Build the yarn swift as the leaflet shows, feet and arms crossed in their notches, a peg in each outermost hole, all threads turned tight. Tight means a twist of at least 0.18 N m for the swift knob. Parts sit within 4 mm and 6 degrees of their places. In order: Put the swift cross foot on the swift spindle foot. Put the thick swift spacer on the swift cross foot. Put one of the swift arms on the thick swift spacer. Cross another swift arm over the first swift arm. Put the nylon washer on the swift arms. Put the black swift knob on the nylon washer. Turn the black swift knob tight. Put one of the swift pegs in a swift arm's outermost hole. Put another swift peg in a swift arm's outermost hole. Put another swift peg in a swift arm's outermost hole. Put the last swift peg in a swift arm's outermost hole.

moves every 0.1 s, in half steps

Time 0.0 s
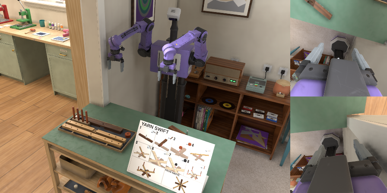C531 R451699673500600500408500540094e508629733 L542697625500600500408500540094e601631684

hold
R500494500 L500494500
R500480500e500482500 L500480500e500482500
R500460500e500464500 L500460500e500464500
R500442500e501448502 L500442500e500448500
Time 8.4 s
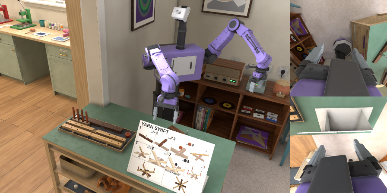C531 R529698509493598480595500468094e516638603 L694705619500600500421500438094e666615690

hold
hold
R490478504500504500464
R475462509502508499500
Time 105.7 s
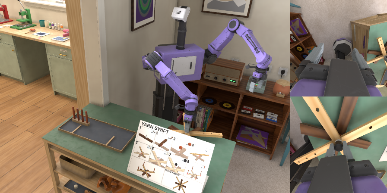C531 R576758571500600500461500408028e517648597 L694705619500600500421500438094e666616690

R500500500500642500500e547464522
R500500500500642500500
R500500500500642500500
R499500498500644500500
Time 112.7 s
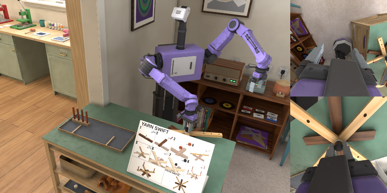C531 R576758571500600500571500429029e508659594 L694705619500600500421500438094e666616690

R500500500501642502500
R500500500501642502500
R500500500501642502500e537460514
R500500500501642502500
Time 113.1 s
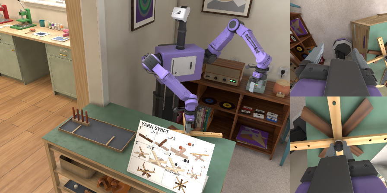C531 R576758571500600500490500401029e514652596 L694705619500600500421500438094e666616690

R500500500501644502500
R500500500500644500500e545464519
R500500500500642500500
R500500500500642500500
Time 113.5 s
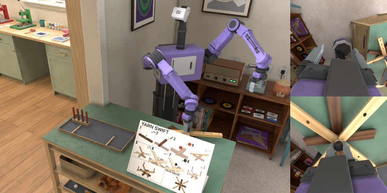C531 R576758571500600500422500438029e521646599 L694705619500600500421500438094e666615690

R500500500500642500500
R500500500500642500500
R500500500500642500500e552476529
R499500498500642500500
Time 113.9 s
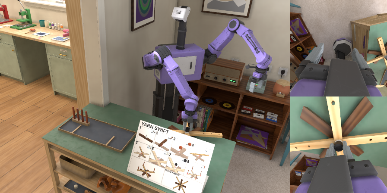C531 R576758571500600500401500512029e530641603 L695705619500600500421500438094e666615690

R499500498500642500500
R499502498500642500500
R499502498500642500500
R500502500500642500500e553490530
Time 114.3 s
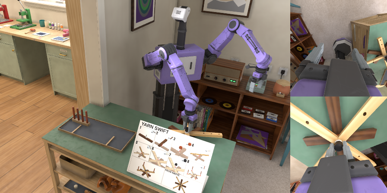C531 R576758571501600500432500573029e538638608 L694705619500600500421500438094e666616690

R497502499499642503500
R497502499501640502500
R497502499501640502500
R498502501501632502500
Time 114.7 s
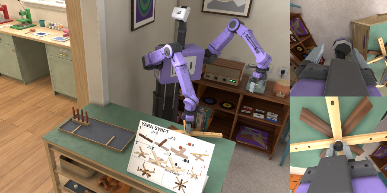C531 R576758571501600500514500599029e546637613 L695705619500600500421500438094e666616690

R498502501499616503500e541502526
R498502501501584502500
R498502501501548502500
hold
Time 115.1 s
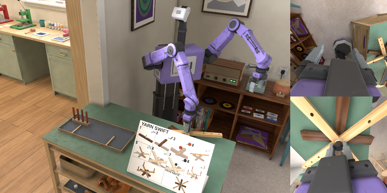C531 R576758571500600500556500583029e551637617 L695705619500600500421500438094e666615690

hold
R498502501500502500500
hold
hold
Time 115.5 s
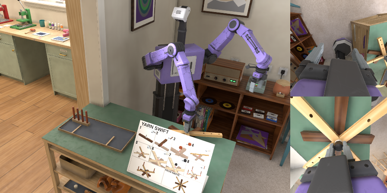C531 R576758571500600500558500581029e551637617 L695705619500600500421500438094e666615690

hold
R498502501500498500512
hold
R500500500500494500500
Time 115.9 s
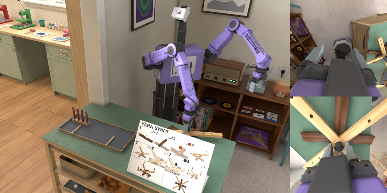C531 R576759571500600500558500582041e551637617 L694705619500600500421500438094e666615690

R500498500500472500500
R500498500500444500500
R500500500500408500500
R500500500500382500500
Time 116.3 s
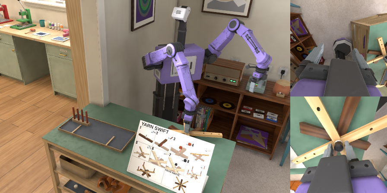C531 R576758572500600500536500593041e549637616 L695705619500600500421500438094e666615690

R499500498500366500500
R500500500500360500500
R500500500500358500500e445506466
R500500500500358500500
